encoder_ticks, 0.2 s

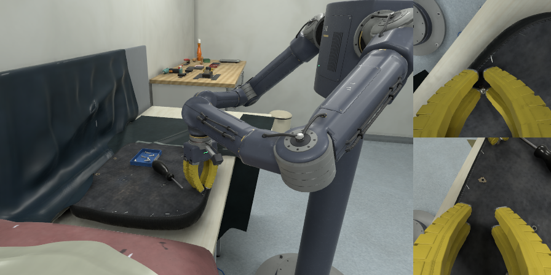R joints 36 29 -53 101 -121 71 -65, 521 3 95, 1 77 -64, 100 1 2, 30. L joints 54 39 -71 103 -156 116 146, 536 217 80, -2 4 -100, 82 58 0, 6. Camera 548 957 563, -3 -92 -39, -100 3 1
2453,2383,1449,3196,669,2858,1304,30,2667,2487,1244,3225,271,3371,3711,6

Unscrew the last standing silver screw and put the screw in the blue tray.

2451,2381,1447,3188,671,2857,1301,30,2631,2478,1290,3221,239,3409,3871,14
